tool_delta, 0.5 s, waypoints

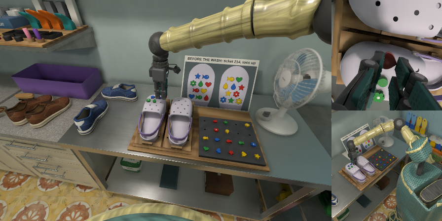R -21 422 586, 0 100 -1, -24 -1 -97, 18. Base. Camera 614, 0 67 74, 100 0 0

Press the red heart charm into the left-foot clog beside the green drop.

R472500501501500491494 B500500500
